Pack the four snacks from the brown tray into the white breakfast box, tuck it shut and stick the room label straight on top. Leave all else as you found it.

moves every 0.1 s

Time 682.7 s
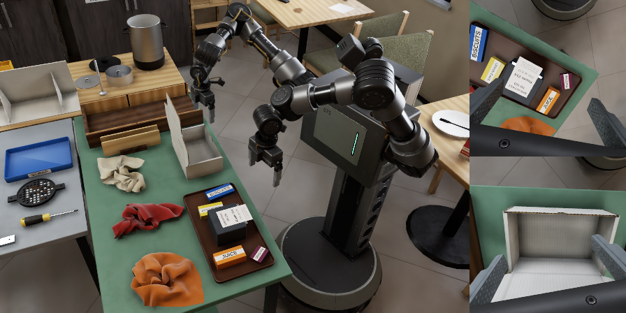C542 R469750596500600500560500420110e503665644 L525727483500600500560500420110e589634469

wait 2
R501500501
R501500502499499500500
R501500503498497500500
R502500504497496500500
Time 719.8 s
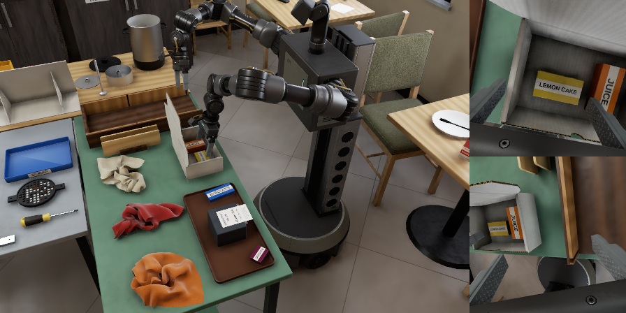C542 R441748645502590457459540582110e477683724 L469771568478597491461500592105e516673531

L523498440502496496500
L523500440502496496500
L523500440502496496500e529498453
L524500440502496496497
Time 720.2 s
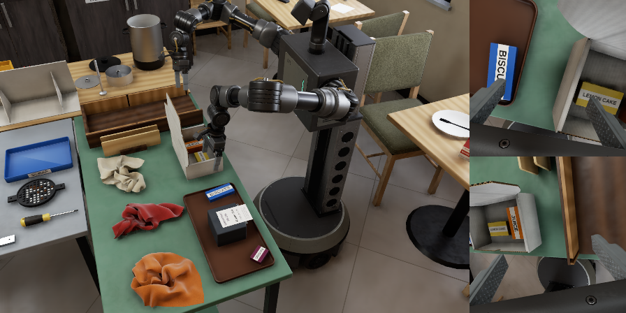C542 R441748645502590457459540582110e477683724 L478771545483598492457500590105e526672511

L524500444502496496500
L525500452501497496500
L523500475500498497474
L520500499500499499500
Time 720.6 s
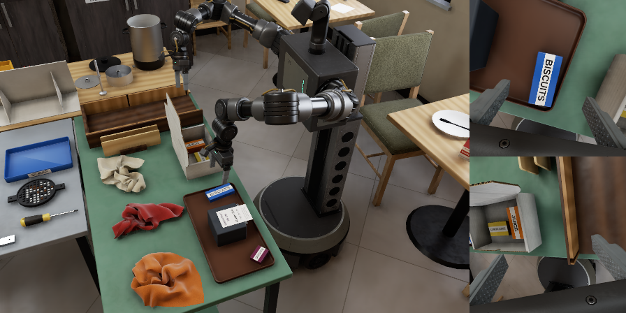C542 R441748645502590457459539582110e477683724 L487771527488599494453500588088e537672498

L513500510
hold
hold
hold
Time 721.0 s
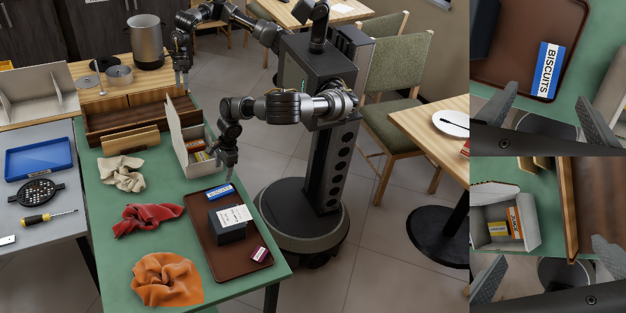C542 R441748645502590457459540582110e477683724 L490771529487599493453500588076e537672497

hold
hold
L500499501
L500499501
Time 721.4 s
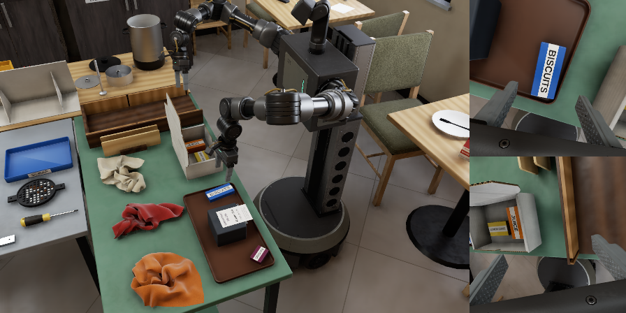C542 R441748645502590457459540582110e477683724 L490771529488599493453500588076e537672497

hold
hold
L497511499499500502489
L494524497497499505486e492521496
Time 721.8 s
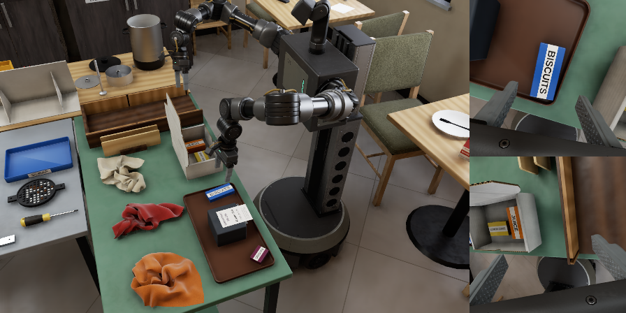C542 R441748645502590457459540582110e477683724 L489773529486599493453500588076e537672497

L494542496497499505500e487540493
L496551497498500504500e486547493
L498548498
L500537500
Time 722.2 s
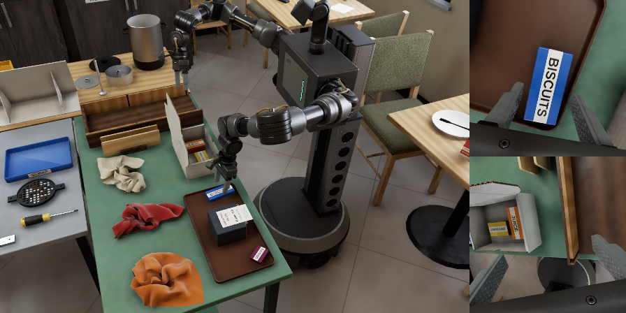C542 R441748645502590457459539582110e477683724 L488791528482598490452500588062e532687495

L501521500
L502510499
L503502495
L505501491e508507490
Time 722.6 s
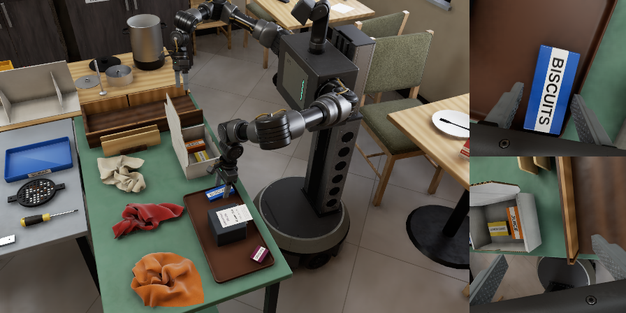C542 R441748645502590457459540582110e477683724 L488795527482598490453500588062e531692495

L505502491e508509490
L503503494e506510492
L501505497e502509496
L500505500e499506500
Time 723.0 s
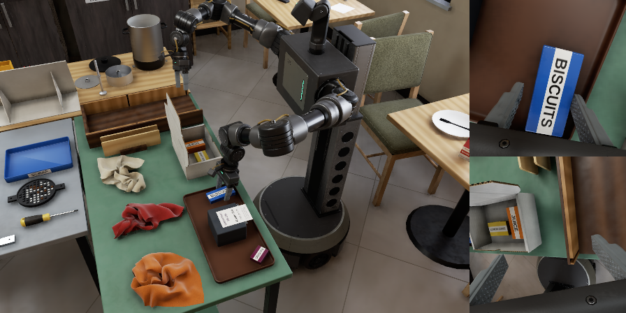C542 R441748645502590457459540582110e477683724 L489796525482598490453500588062e534695491

Le499504500
hold
hold
L501500500500500500480
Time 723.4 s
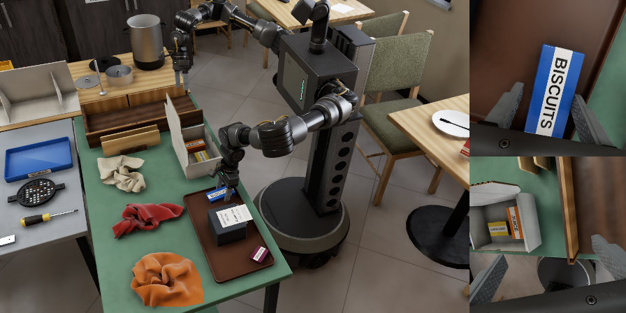C542 R441748645502590457459540582110e477683724 L489797525482598490453500588062e534696491

hold
L500500500
hold
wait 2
L500489500
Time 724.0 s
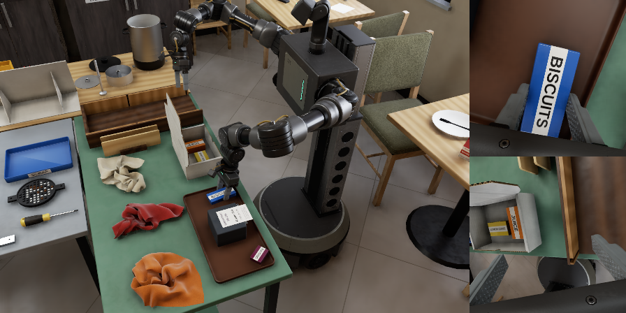C542 R441748645502590457459540582110e477683724 L489797525482598490453500588048e534696491

L500476500
L500459500
L500449502
L495447512e503461511
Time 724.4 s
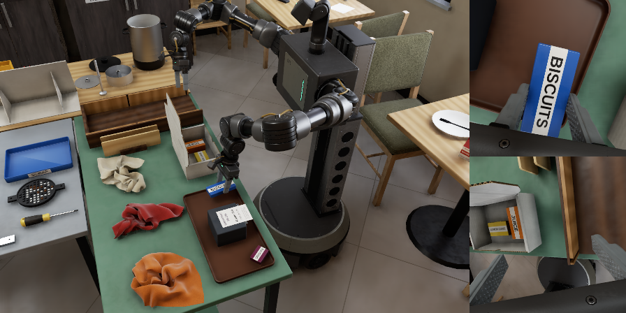C542 R441748645502590457459540582110e477683724 L489784525481598490453500588048e537687491

L489454524500501500500
L481470539500502500500
L477485548500502499500
L474496553500503499500
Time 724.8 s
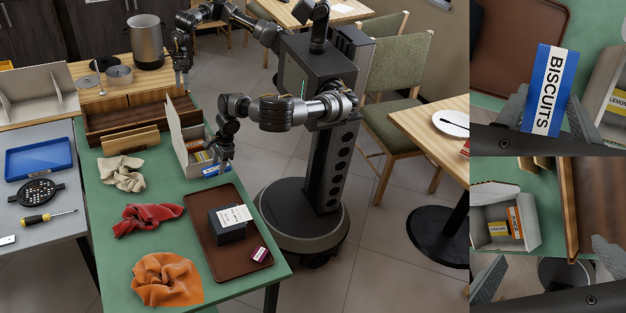C542 R441748645502590457459539582110e477683724 L484771538482598491454500589048e531678501

L474500554500503500500
L475500554500503501500e470500548
L475500554500502501500e472500551
L474499555500502501500
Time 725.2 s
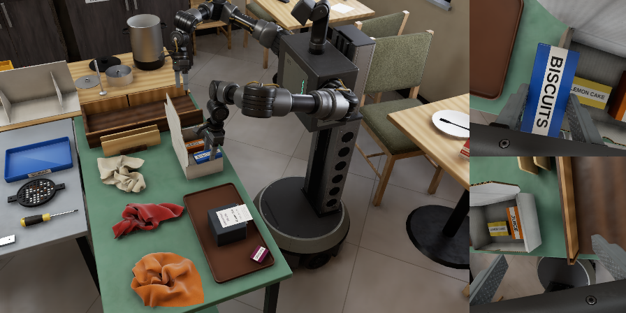C542 R441748645502590457459539582110e477683724 L474771558482598491457500590048e519678519

L474500554500502500500
L474500554500503500500
L475500554500503501500
L475499554501503501500
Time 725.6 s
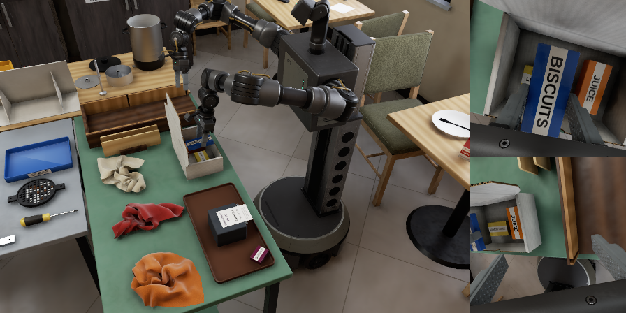C542 R441748645502590457459539582110e477683724 L464771579482598491460501592048e511680540

L476499553
L479499545500502500500
L484500534
L491500518500501501500
